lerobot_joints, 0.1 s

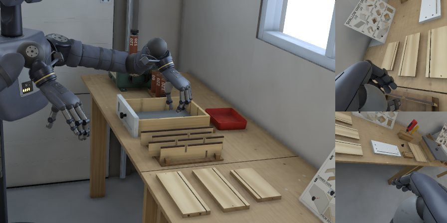R joints 76 67 -45 128 73 -98 53, 456 -275 275, 0 0 -100, 100 0 0, 96, tips 15 -12 123, 21 106 124, 4 106 125, -13 107 122, -28 104 102. L joints 71 45 -51 105 58 -89 37, 585 205 217, 0 0 -100, -98 18 0, 17, tips 15 -31 124, 21 -63 125, 4 -63 125, -12 -63 122, -28 -66 109. Torso joints 601. Camera 1147 -1306 799, -34 87 -35, 92 39 7
{"right_j1.pos": 75.6, "right_j2.pos": 66.7, "right_j3.pos": -45.1, "right_j4.pos": 128.1, "right_j5.pos": 73.3, "right_j6.pos": -97.8, "right_j7.pos": 52.7, "right_grip.pos": 100, "right_thumb_x.pos": 14.9, "right_thumb_y.pos": -12.0, "right_thumb_z.pos": 123.1, "right_index_x.pos": 21.1, "right_index_y.pos": 105.6, "right_index_z.pos": 124.2, "right_middle_x.pos": 3.9, "right_middle_y.pos": 106.3, "right_middle_z.pos": 125.3, "right_ring_x.pos": -12.5, "right_ring_y.pos": 106.7, "right_ring_z.pos": 121.6, "right_little_x.pos": -28.1, "right_little_y.pos": 104.4, "right_little_z.pos": 102.2, "left_j1.pos": 70.5, "left_j2.pos": 45.1, "left_j3.pos": -50.9, "left_j4.pos": 105.1, "left_j5.pos": 57.9, "left_j6.pos": -88.9, "left_j7.pos": 37.4, "left_grip.pos": 17, "left_thumb_x.pos": 15.2, "left_thumb_y.pos": -31.1, "left_thumb_z.pos": 124.3, "left_index_x.pos": 20.9, "left_index_y.pos": -62.7, "left_index_z.pos": 125.2, "left_middle_x.pos": 4.1, "left_middle_y.pos": -62.7, "left_middle_z.pos": 125.1, "left_ring_x.pos": -12.4, "left_ring_y.pos": -63.2, "left_ring_z.pos": 121.8, "left_little_x.pos": -27.6, "left_little_y.pos": -65.7, "left_little_z.pos": 109.3, "t1.pos": 601.3}

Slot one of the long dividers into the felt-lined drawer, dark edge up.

{"right_j1.pos": 75.5, "right_j2.pos": 66.8, "right_j3.pos": -45.1, "right_j4.pos": 128.0, "right_j5.pos": 73.2, "right_j6.pos": -97.7, "right_j7.pos": 52.6, "right_grip.pos": 100, "right_thumb_x.pos": 14.9, "right_thumb_y.pos": -12.0, "right_thumb_z.pos": 123.1, "right_index_x.pos": 21.1, "right_index_y.pos": 105.6, "right_index_z.pos": 124.2, "right_middle_x.pos": 3.9, "right_middle_y.pos": 106.3, "right_middle_z.pos": 125.3, "right_ring_x.pos": -12.6, "right_ring_y.pos": 106.7, "right_ring_z.pos": 121.6, "right_little_x.pos": -28.1, "right_little_y.pos": 104.3, "right_little_z.pos": 102.2, "left_j1.pos": 64.1, "left_j2.pos": 50.5, "left_j3.pos": -48.5, "left_j4.pos": 97.6, "left_j5.pos": 69.5, "left_j6.pos": -75.7, "left_j7.pos": 9.8, "left_grip.pos": 17, "left_thumb_x.pos": 15.2, "left_thumb_y.pos": -31.2, "left_thumb_z.pos": 124.4, "left_index_x.pos": 20.9, "left_index_y.pos": -62.8, "left_index_z.pos": 124.8, "left_middle_x.pos": 4.1, "left_middle_y.pos": -62.5, "left_middle_z.pos": 125.6, "left_ring_x.pos": -12.5, "left_ring_y.pos": -63.1, "left_ring_z.pos": 121.8, "left_little_x.pos": -27.6, "left_little_y.pos": -65.6, "left_little_z.pos": 109.2, "t1.pos": 601.3}
